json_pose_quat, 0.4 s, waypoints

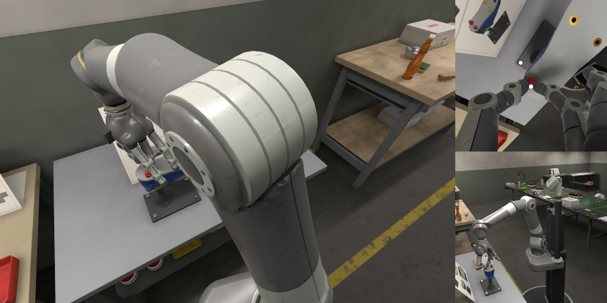R 493 277 219, 0 -1 -100, -68 -74 1, 6, tips 0 -16 175, 30 95 176, 0 13 177, -30 103 173. Base. Head -14 46. Camera 18 138 694, 68 -17 -72, -24 -97 0
{"arm": {"position": [0.493, 0.277, 0.219], "rotation": [0.004, 0.932, -0.362, 0.000], "gripper": 0.006, "thumb": [0.000, -0.016, 0.175], "index": [0.030, 0.095, 0.176], "middle": [0.000, 0.013, 0.177], "ring": [-0.030, 0.103, 0.173]}, "base": [0.000, 0.000, 0.000], "head": [-0.245, 0.800]}

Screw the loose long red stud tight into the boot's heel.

{"arm": {"position": [0.495, 0.277, 0.221], "rotation": [0.000, 0.797, -0.604, 0.001], "gripper": 0.000, "thumb": [0.000, -0.014, 0.174], "middle": [0.000, 0.010, 0.176], "ring": [-0.030, 0.104, 0.173]}, "base": [0.000, 0.000, -0.001], "head": [-0.235, 0.801]}
